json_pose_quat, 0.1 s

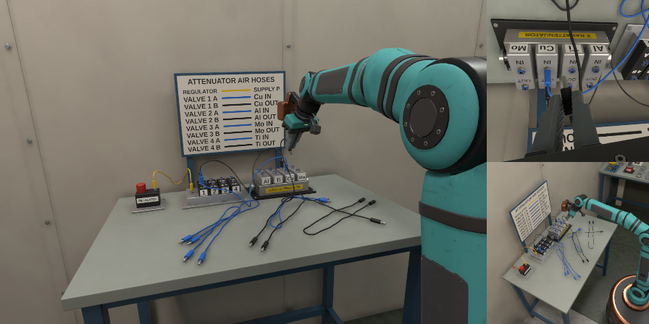R 788 -119 204, 53 11 -84, -23 97 -2, 11. Camera -80 308 380, 93 -27 -24, -29 -96 -4
{"arm": {"position": [0.788, -0.119, 0.204], "rotation": [0.281, -0.113, 0.953, 0.025], "gripper": 0.011}}

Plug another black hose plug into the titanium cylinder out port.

{"arm": {"position": [0.873, -0.104, 0.204], "rotation": [0.422, -0.066, 0.904, 0.021], "gripper": 0.000}}
